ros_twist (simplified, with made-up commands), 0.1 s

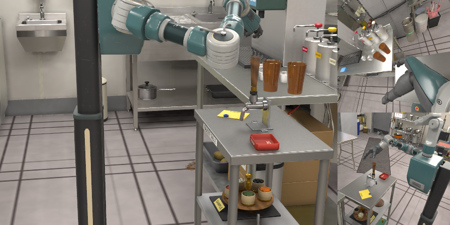R 472 96 358, -23 83 -51, 91 0 -41, 96, tips 15 -12 123, 24 105 124, 6 106 125, -10 40 67, -21 39 59. Base. Camera 115 -1923 652, 4 95 -30, 100 -4 1

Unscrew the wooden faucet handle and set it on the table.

twist: {linear: {x: 0.033, y: -0.115, z: -0.064}, angular: {x: -1.12, y: -0.58, z: 0.26}}
gripper: {position: 0.096}
thumb: {thumb_x: 0.000, thumb_y: 0.000, thumb_z: 0.000}
index: {index_x: 0.000, index_y: 0.000, index_z: 0.000}
middle: {middle_x: 0.000, middle_y: 0.000, middle_z: 0.000}
ring: {ring_x: 0.000, ring_y: 0.000, ring_z: 0.000}
little: {little_x: 0.000, little_y: 0.000, little_z: 0.000}
cmd_vel: {linear: {x: 0.000, y: 0.000}, angular: {z: 0.00}}
